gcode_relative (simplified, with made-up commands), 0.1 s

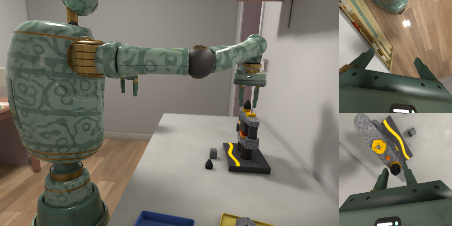R 605 -390 221, 1 0 -100, -47 88 0, 40. L 382 220 183, 0 0 -100, -15 99 0, 110. Base. Camera -141 -972 422, 53 80 -26, 84 -55 2

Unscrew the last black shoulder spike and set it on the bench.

T1 G91 G1 X-0.3 Y-0.8 Z-0.8 A0.0 B0.0 C0.0 S18.3
